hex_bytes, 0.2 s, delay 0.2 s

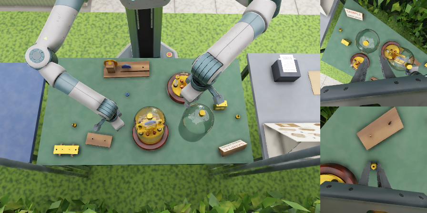R -193 1170 311, 0 100 0, -67 0 75, 21. L 149 831 321, 0 100 0, -74 0 -67, 40. Base. Camera 1189, 3 94 34, 100 -3 0

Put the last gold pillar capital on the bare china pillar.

7FE8015CF7ED814853FFF800800800800800800B09800800800
